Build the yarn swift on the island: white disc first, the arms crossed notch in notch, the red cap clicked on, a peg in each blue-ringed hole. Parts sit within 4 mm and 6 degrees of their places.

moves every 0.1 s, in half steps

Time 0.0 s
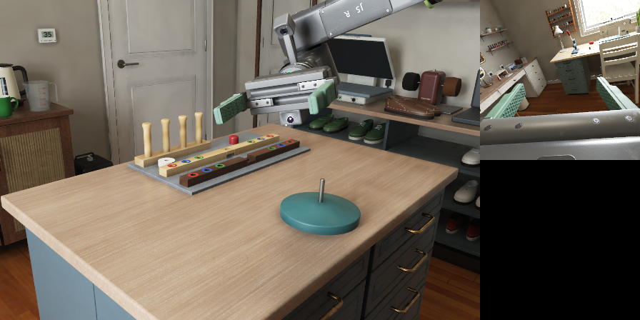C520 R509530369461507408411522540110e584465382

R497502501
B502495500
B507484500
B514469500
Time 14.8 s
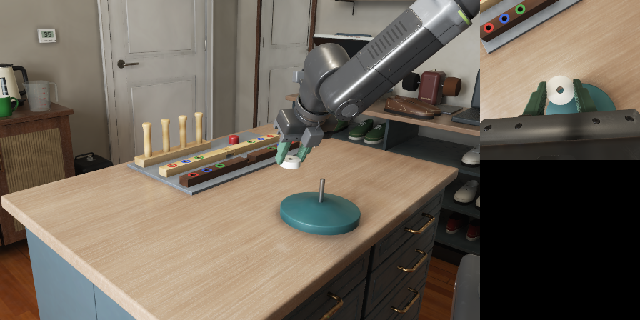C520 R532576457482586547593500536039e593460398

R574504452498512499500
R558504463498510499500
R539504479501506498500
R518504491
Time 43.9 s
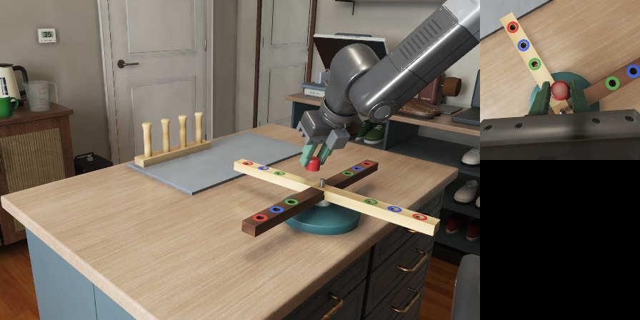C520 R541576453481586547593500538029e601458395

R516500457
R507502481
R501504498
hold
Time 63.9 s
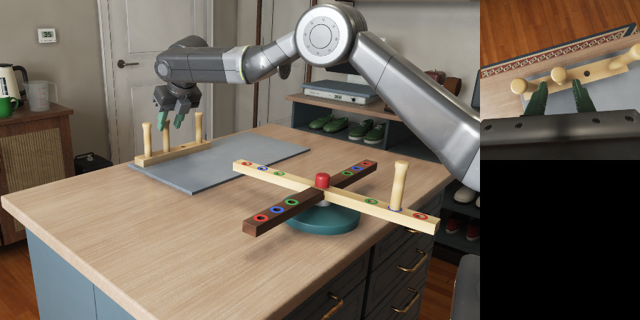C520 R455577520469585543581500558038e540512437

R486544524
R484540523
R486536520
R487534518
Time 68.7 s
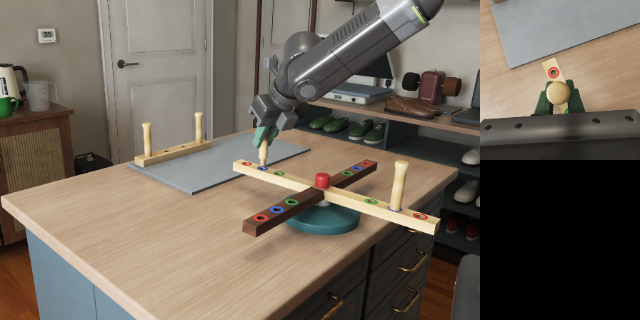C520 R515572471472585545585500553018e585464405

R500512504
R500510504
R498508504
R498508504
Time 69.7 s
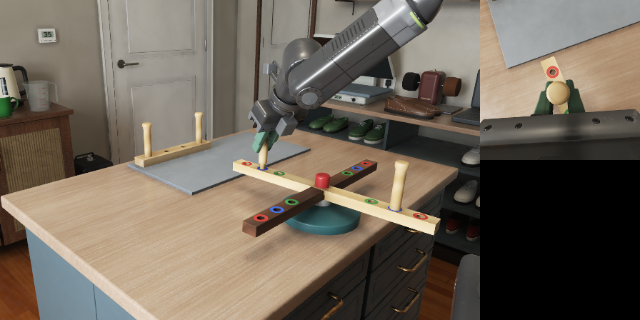C520 R515574471472585545585500553018e584465406

R499514502
R497518501
R499518502
R498512504
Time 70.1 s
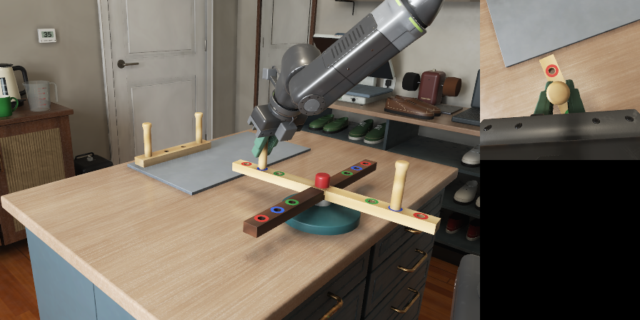C520 R515577470472585545585500553018e582465406

hold
hold
hold
R498502504498500499510
R498502504498500499504
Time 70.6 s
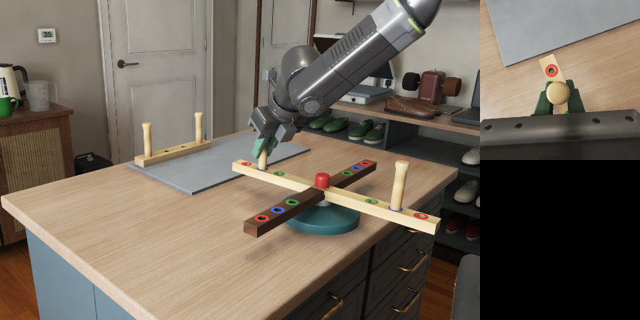C520 R515577471472585545585500553018e582466407

R499502502500500500500
hold
R498502504500500500518
hold
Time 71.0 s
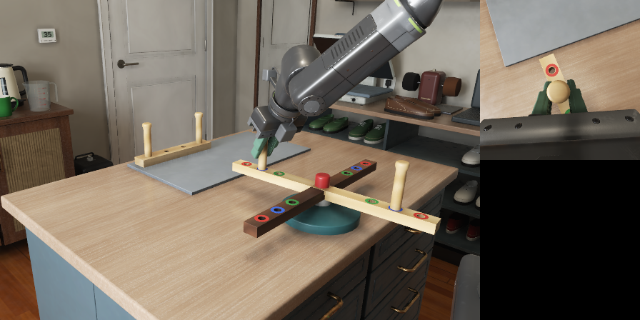C520 R514577470472585545585500553022e582466407

hold
hold
hold
hold
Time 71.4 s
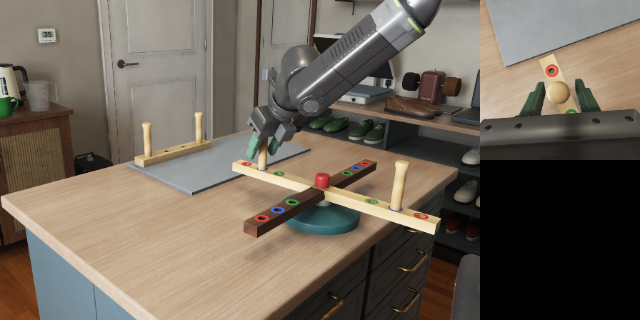C520 R514577470472585545585500553046e582466407

R494490513
R486464529
R473456551500502500492
R459470576
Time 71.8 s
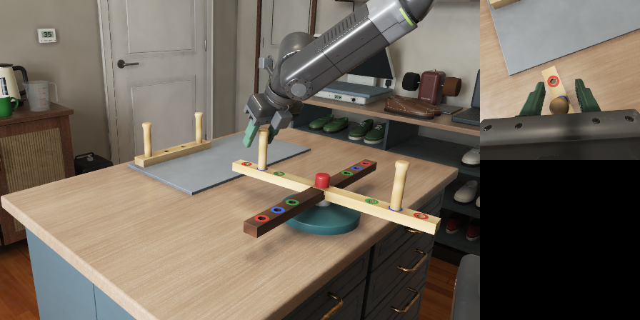C520 R512572474472585545585500553046e582465407

R449490591498502499500
R447502596500504500500
R449508597
R450512596500502500500
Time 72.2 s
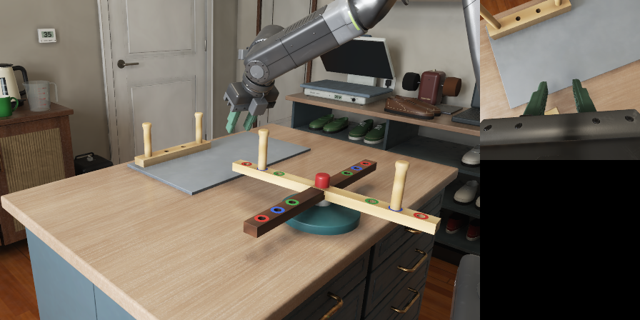C520 R502569493473585545586500551038e572473418

R449514597500504500500
R447516596
R448516595502502501500
R450516596502504501500
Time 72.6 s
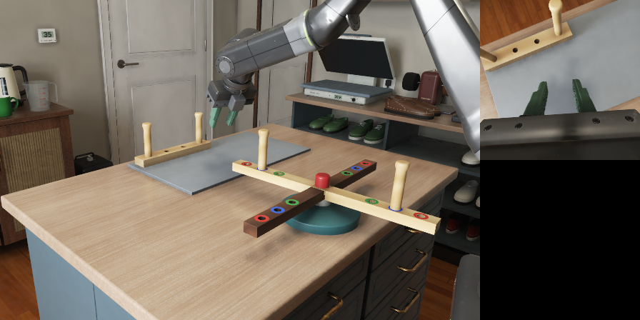C520 R489572517474585546587500549038e561486431

R449514597
R447514596500502500500
R453514584500502500500
R464512565
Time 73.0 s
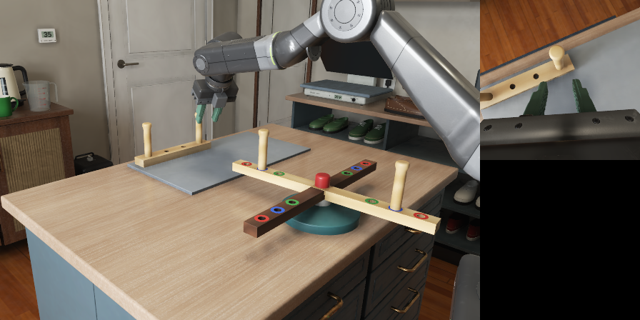C520 R479575536476585546588500547038e551505444

R477506542502502501500
R490502522
hold
hold
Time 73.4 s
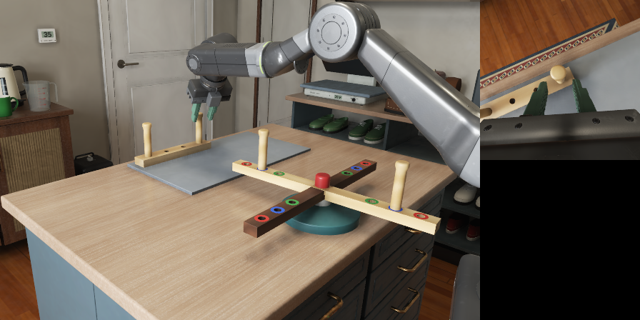C520 R476575541476585547589500546038e548511447

hold
R492520512
R488536521
R488544525
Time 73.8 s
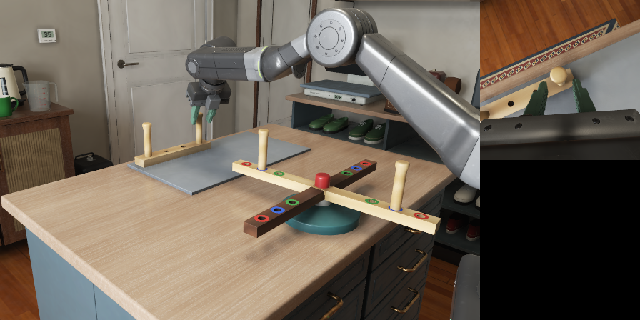C520 R475579543476585547589500546038e547515449

R488540525499500502500
R487538523
R488534521
R493522514
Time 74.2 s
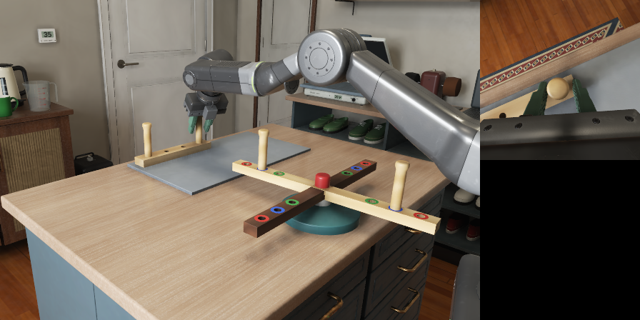C520 R473586547475585547589500546038e544524452

hold
hold
R498504504500500500462
hold
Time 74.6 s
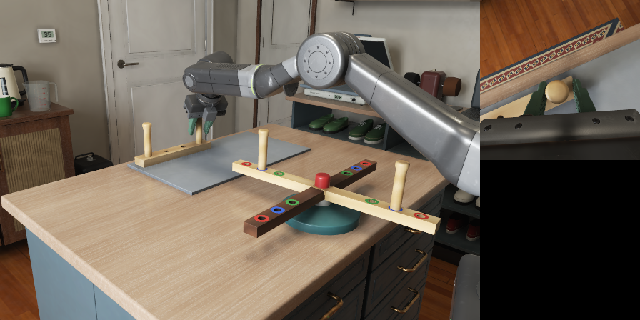C520 R473587548475585547589500546038e544524452

hold
hold
hold
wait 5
R496504505
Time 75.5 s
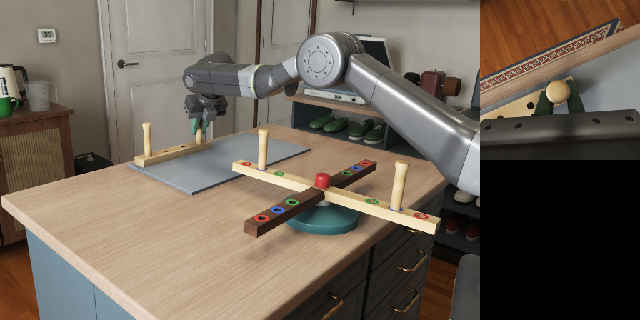C520 R473587548475585547589500546018e544524452

hold
hold
hold
R498474504
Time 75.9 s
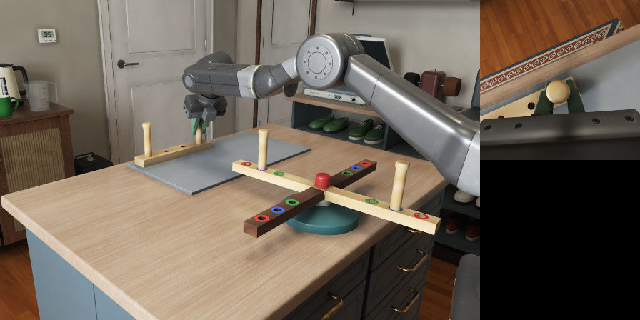C520 R472587548475585547589500546018e544524452

R500444500
R510436474
R518448444500498500500
R527464422
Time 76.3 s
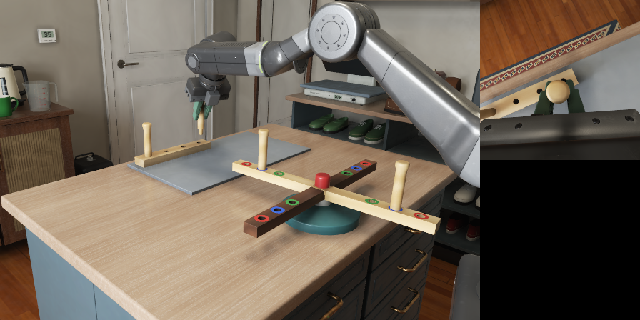C520 R475573539474584547588501547018e548511447

R532484411499496497500
R534492407
R534494406498496499500
R534494406
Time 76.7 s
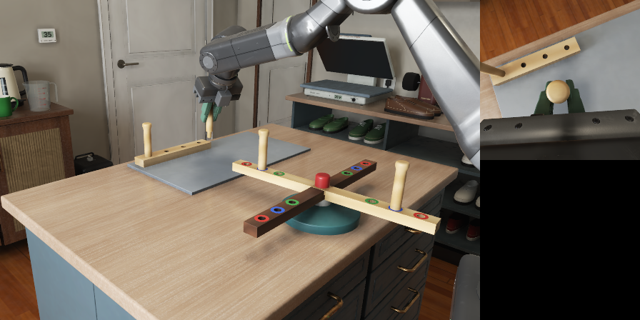C520 R483570517473585546587500550018e556491433

R534496406498496499500
R533498405498496499500
R533498405498496499500
R532498407498494499500
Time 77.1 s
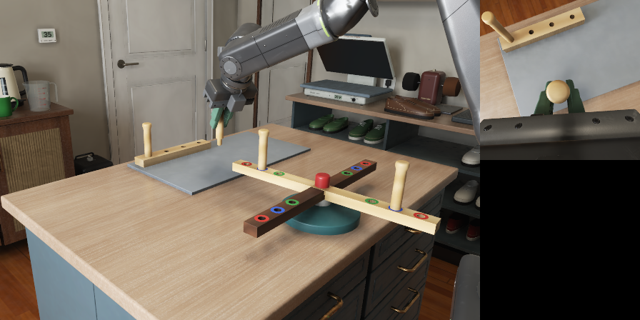C520 R489569498472585546586500552018e565478420

R534498407498492499500
R534500406498492499500
R533500405500492500500
R533502405500492500500
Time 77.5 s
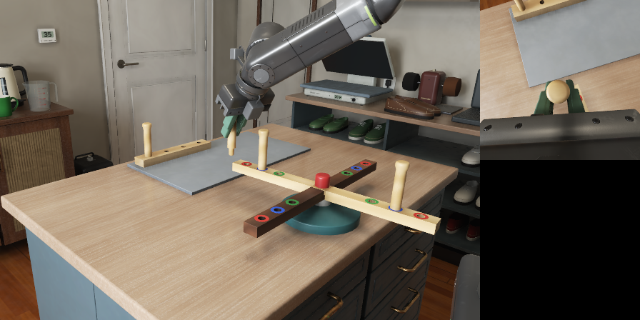C520 R498568474469584544582500557018e575469408

R533504405498492499500
R532506407498490499500
R532506407498490499500
R533506405498490499500
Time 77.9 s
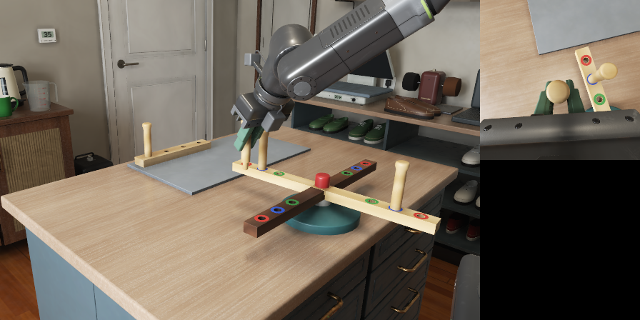C520 R505568452466585541578500563018e586463398

R533508405498488499500
R533510405498488499500
R533510405498488499500
R532510407498488499500
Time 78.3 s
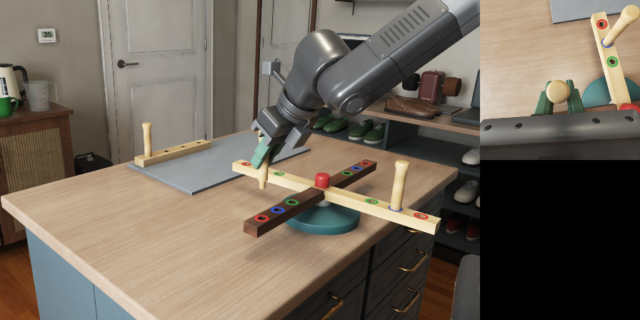C520 R513569430463585538572500570018e596459391

R530510410498488499500
R526508424498490499500
R518506444500492500500
R509504473
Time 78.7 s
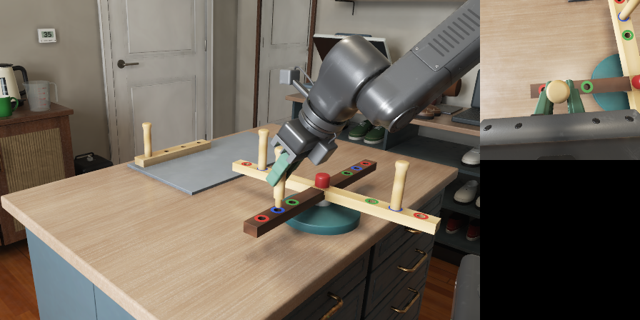C520 R519570414460585536567499575018e604458387

hold
hold
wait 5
R499502502
hold
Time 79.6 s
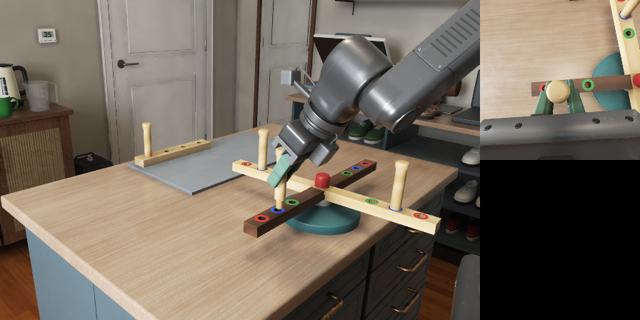C520 R518570414461585536567500575018e605458386

hold
hold
R498510519
R496518531
R497518525
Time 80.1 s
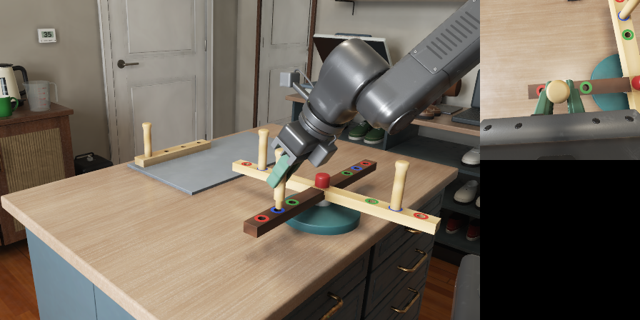C520 R518572417461585536567500575018e602458387

R499512511
R500508504
R499508502
R499508502
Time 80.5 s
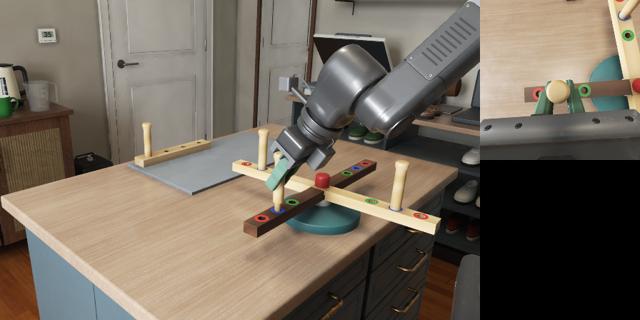C520 R518574418461585536567500575018e601458387

R498508504
hold
hold
hold
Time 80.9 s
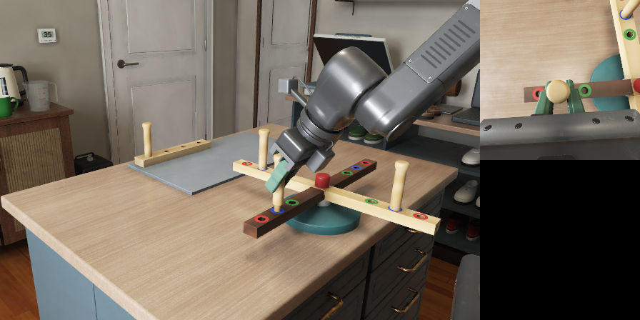C520 R518574418461585536567500575018e600458388

hold
R501500503
R501498503
R498498504
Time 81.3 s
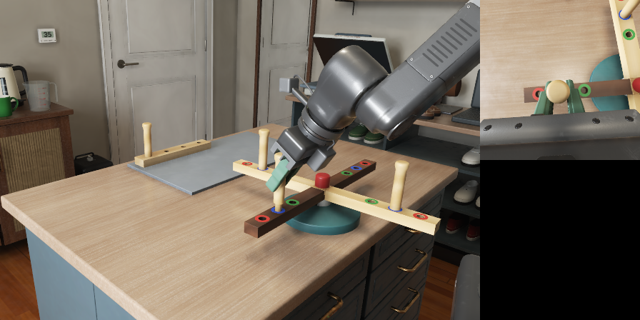C520 R518574418461585536567500575018e601458387

R498498504
R498498504
R498492504
R498486504
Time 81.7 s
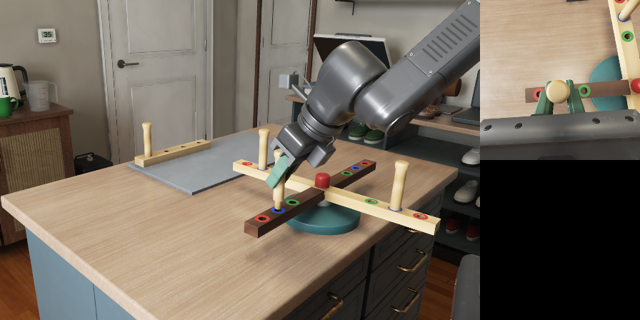C520 R518572418461585536567500575018e602458387

hold
R498498504
R498502504
hold
hold
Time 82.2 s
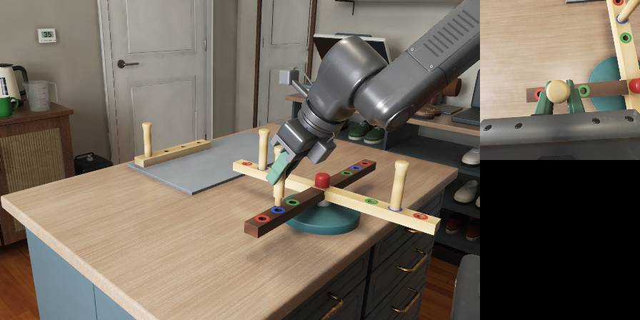C520 R518571418461585536567500575018e603458387

R495500497
R491498491
R495500493498500499500
hold
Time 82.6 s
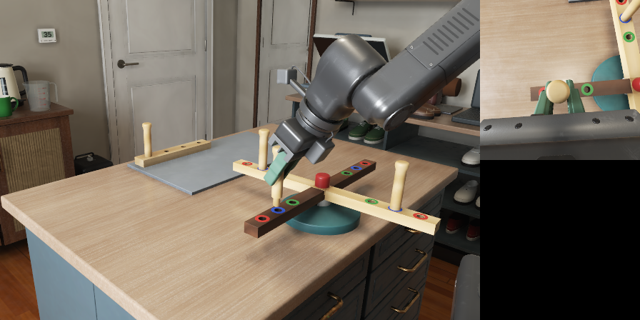C520 R517570416461585535567500575018e603458387

hold
hold
hold
R501510512
R506518516
